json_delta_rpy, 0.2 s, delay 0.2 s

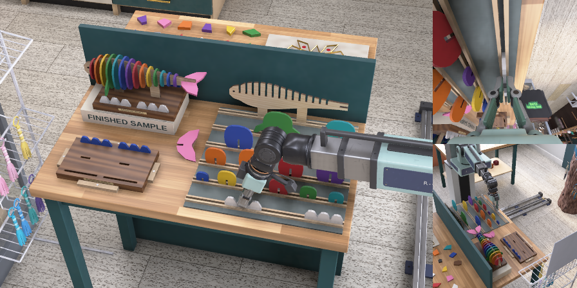R 676 -55 39, 30 0 -95, 0 100 0, 5. Base. Camera 416 1062 1384, 20 -68 -70, -97 -25 -4

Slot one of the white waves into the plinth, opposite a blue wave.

{"arm": {"position": {"x": 31.5, "y": -1.5, "z": 14.5}, "rotation": {"roll": -0.1, "pitch": -0.4, "yaw": 0.0}, "grip": 0.00}}
